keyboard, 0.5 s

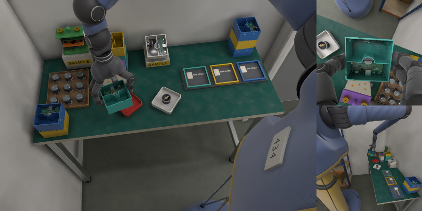R -179 796 540, 4 99 -13, -91 -1 -41, 95, tips 0 -61 177, 15 56 178, -15 56 178. Base. Camera 980, -1 85 52, 100 1 0

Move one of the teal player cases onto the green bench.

> d134 f27 w19 q8 x15
